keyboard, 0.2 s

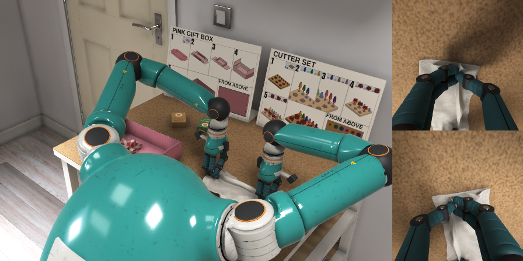R 216 875 1017, -1 100 -1, -66 -1 -75, 0, tips 0 -12 143, 12 -1 144, -12 -2 145. L 66 875 1150, 0 100 -1, 65 1 76, 0, tips 0 4 142, 12 -6 145, -12 -6 145. Base. Camera 897, 0 53 85, 100 0 0

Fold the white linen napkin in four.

R> d1 f1 w1 thumb 0 -6 4 index 0 9 3 middle 0 10 4 L> d1 f1 w1 thumb 0 8 4 index 0 -6 2 middle 0 -7 3
